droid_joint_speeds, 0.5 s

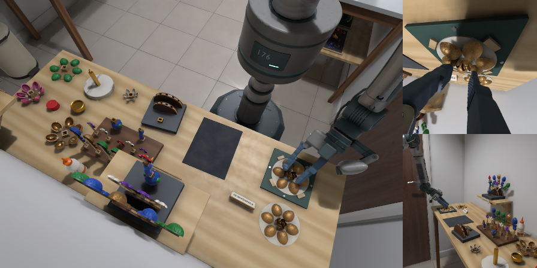R joints -41 55 113 68 -42 -13, 562 261 46, 71 -21 -67, 31 95 3, 36. Torso joints 244. Base. Camera 872 79 699, -40 -20 -89, -49 87 3

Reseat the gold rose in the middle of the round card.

[-0.03, -0.26, 0.26, -0.16, 0.01, 0.02, 0.36, 0.000, 0.000, 0.000, 0.000]
